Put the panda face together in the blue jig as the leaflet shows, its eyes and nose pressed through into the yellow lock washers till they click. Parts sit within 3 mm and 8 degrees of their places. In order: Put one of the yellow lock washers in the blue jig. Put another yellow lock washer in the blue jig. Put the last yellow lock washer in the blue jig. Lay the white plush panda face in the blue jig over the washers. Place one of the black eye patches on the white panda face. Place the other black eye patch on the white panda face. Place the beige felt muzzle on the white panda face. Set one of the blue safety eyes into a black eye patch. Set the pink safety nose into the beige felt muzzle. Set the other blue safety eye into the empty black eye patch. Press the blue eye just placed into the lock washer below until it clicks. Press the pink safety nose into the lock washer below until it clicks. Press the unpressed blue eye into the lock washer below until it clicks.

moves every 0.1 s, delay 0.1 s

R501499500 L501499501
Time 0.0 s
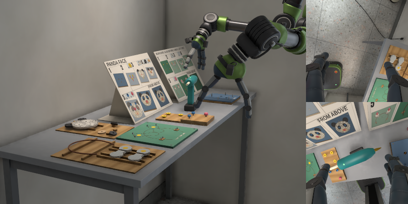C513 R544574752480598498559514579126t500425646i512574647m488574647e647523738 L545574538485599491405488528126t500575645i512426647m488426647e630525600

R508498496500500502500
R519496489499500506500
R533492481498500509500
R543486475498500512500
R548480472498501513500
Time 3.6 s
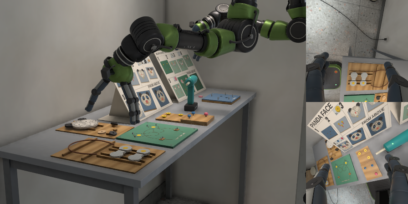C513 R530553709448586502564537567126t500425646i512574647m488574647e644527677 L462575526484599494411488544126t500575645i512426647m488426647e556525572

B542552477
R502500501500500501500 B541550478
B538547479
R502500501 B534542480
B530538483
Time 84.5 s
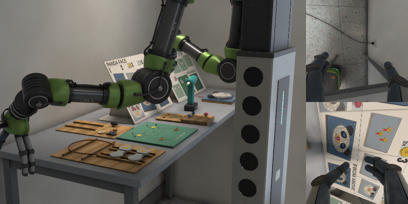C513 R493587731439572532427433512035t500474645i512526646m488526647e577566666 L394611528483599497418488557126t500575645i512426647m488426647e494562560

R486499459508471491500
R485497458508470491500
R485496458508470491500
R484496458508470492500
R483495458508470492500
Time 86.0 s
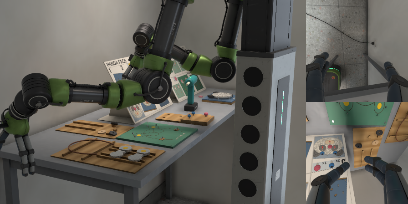C513 R466586675460591490472478407035t500474645i512526646m488526647e565565664 L394611527483599497418488557126t500575645i512426647m488426647e494562560

R466522477511472488500
R464528484511473487500
R464534492510474486500
R465538499510475486500
R470539505508478487500
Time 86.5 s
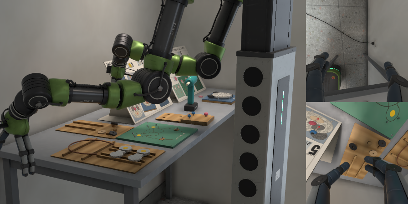C513 R451598667483598494511495401035t500474645i512525646m488526647e549561661 L394611527483599497418488557126t500575645i512426647m488426647e494562560

R476537508506481488500
R484532510504487491500i500501500
R491527509503491494500
R497517506
hold
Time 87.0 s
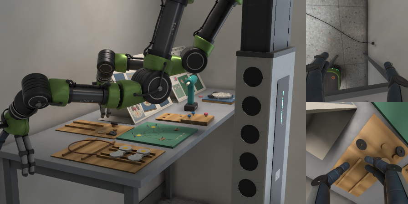C513 R443613670500600500533500406035t500474645i512526646m488526647e535555660 L394611527483599497418488557126t500575645i512426647m488426647e494562560

hold
hold
hold
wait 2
R500504501
R499509502
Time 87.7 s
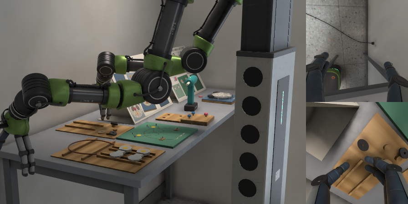C513 R442614670500600500534500406035t500474645i512526646m488526647e535555660 L394611527483599497418488557126t500575645i512426647m488426647e494562560

R499512502
R500512502
R501509501500500500500
R503506501
R506503502
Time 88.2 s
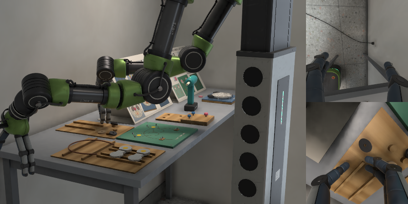C513 R442619671500600500534500406035t500474645i512526646m488526647e534554661 L394611527483599497418488557126t500575645i512426647m488426647e494562560

R508502503
R509500504
R510499504
R510499504
R510500504
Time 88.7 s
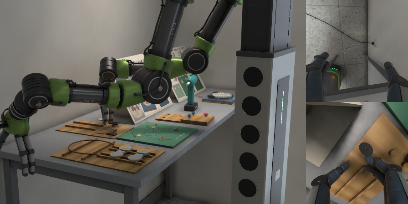C513 R445619672500600500534500406035t500474645i512526646m488526647e537556661 L394611527483599497418488557126t500575645i512426647m488426647e494562560

R508499503
R508500503
R506499502
R504499502
R503496501
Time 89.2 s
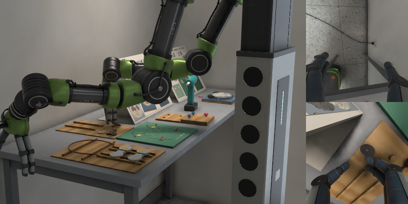C513 R448619674500600500534500406035t500474645i512526646m488526647e540557662 L394611527483599497418488557126t500575645i512426647m488426647e494562560

R502493501
R503489500500497500500
R506487499500494500500
R512490498500487500500
R517493496500482500500
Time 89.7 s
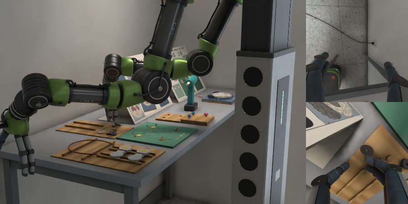C513 R448616674500600500537500407035t500474645i512526646m488526647e542558662 L394611527483599497418488557126t500575645i512426647m488426647e494562560

R520496496500478500500
R520497496500477500500
R517498497500478500500
R513498497500479500500
R509498498500483500500
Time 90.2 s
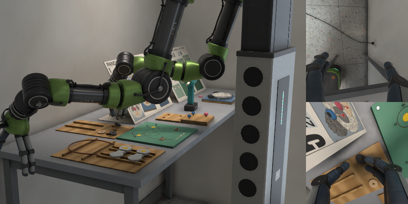C513 R456614672500600500565500424035t500474645i512526646m488526647e553562663 L394611527483599497418488557126t500575645i512426647m488426647e494562560

R506498499500487500500
R504499500499492500500
hold
hold
hold
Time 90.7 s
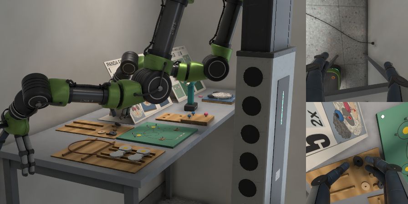C513 R458614672500600500576500435035t500474645i512526646m488526647e558563663 L394611527483599497418488557126t500575645i512426647m488426647e494562560

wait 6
R500503497501502501500
R499507494501504501500
R499510494501504501500
R500511497500504500500
R501512499
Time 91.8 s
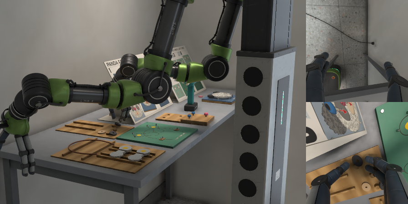C513 R457617670500600501574501433035t500474645i512526646m488526647e557563663 L394611527483599497418488557126t500575645i512426647m488426647e494562560

R501511500
R501509500
R501507500
R502504499
R504502498
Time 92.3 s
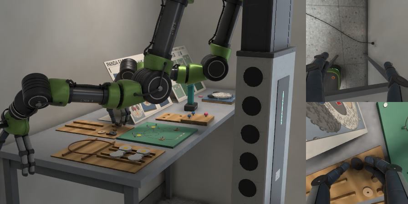C513 R457621670500600500573500431035t500474645i512526646m488526647e557563663 L394611527483599497418488557126t500575645i512426647m488426647e494562560

R506500497
R507500496
R508499494
R509500493
R509500492
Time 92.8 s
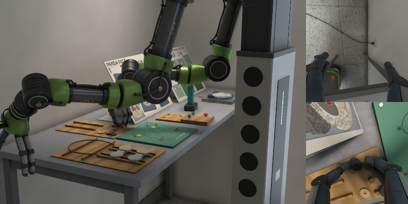C513 R459622668500600500573500431035t500474645i512526646m488526647e558563662 L394611527483599497418488557126t500575645i512426647m488426647e494562560

R509499493
R509499493
R509499493
R508500494
R506500495
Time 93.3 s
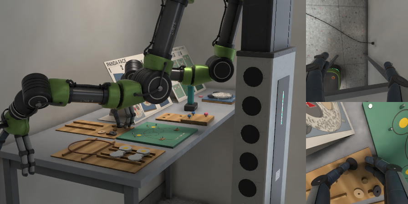C513 R463621665500600500573500431035t500473645i512526646m488526647e562564662 L394611527483599497418488557126t500575645i512426647m488426647e494562560

R505500497
R503499498t500499500
R501497500
R499494502
R498491503
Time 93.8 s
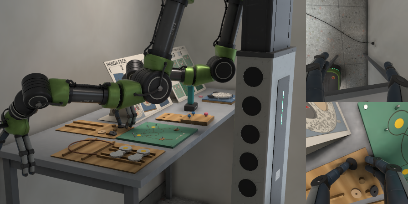C513 R464621664500600500573500431036t500473645i512526646m488526647e563564662 L394611527483599497418488557126t500575645i512426647m488426647e494562560

R499489503
R500488502
R500490501
R501493500
hold
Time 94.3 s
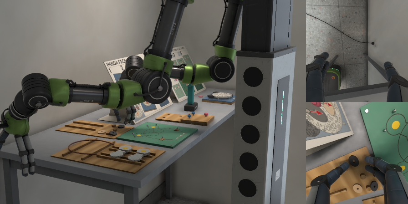C513 R463617664500600500573500431036t500473645i512526646m488526647e562564662 L394611527483599497418488557126t500575645i512426647m488426647e494562560

hold
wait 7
R500500500500505500500t500496500i500504500m500504500
R499500500500511500500
R499500500500517500500
R499501500500521500500m500502500
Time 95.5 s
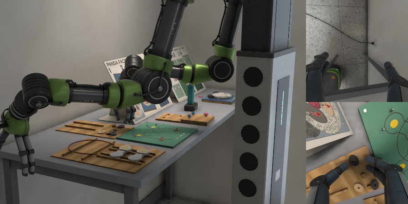C513 R463617664500600500569500428041t500470645i512529646m488528647e561564662 L394611527483599497418488557126t500575645i512426647m488426647e494562560

R498501501500523500500
R498501501500524500500
R498501501500524500500
R499501502500524500500
R499501502500523500500
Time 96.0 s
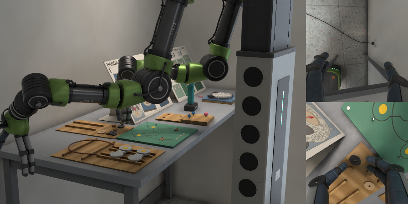C513 R462617664500600500541500409044t500469645i512530646m488530647e555563660 L394611527483599497418488557126t500575645i512426647m488426647e494562560

R499500502500523500500
R500500502500523500500
R500499502500523500500
R501500501500521500500
R501500501500518500500
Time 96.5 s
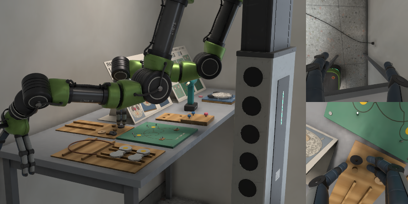C513 R461618665500600500507500400044t500469645i512530646m488530647e548560660 L394611527483599497418488557126t500575645i512426647m488426647e494562560

R501501500500514500500
R501503501500511500500
R501505500
R502506500
R502506500
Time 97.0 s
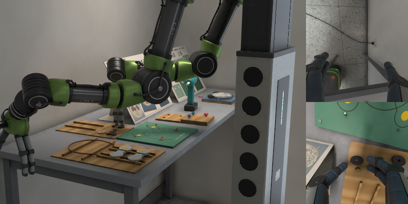C513 R461619665500600500486500401044t500469645i512530646m488530647e544559659 L394611527483599497418488557126t500575645i512426647m488426647e494562560

R501505500
R501504500
R501503500
hold
hold
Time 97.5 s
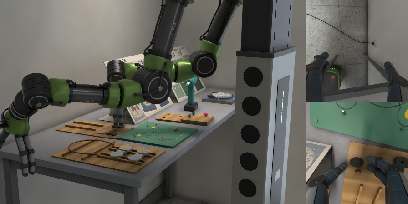C513 R461621665500600500486500401044t500469645i512530646m488530647e544559659 L394611527483599497418488557126t500575645i512426647m488426647e494562560

hold
Rt500504500i500496500m500496500
Rm500495500
Rt500504500i500495500m500495500
Rt500504500i500496500m500495500
Rt500504500i500496500m500495500
